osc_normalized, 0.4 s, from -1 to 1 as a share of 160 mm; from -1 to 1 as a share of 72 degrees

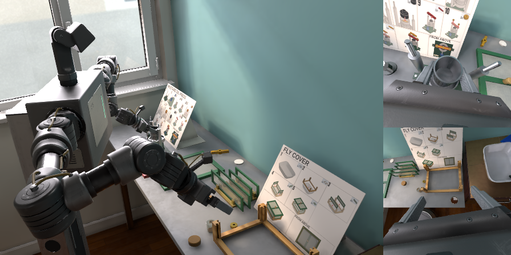R 524 -414 383, 55 38 -74, 57 -82 0, 110. L 251 644 128, 72 33 -61, 42 -91 1, 57. Base. Camera 498 -1289 1002, -2 91 -41, 100 -1 -7

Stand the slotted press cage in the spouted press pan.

[0.000, 0.000, 0.000, 0.000, 0.000, 0.000, -1.00, 0.008, 0.002, -0.065, 0.000, 0.000, 0.000, 0.14, 0.000, 0.000, 0.000]
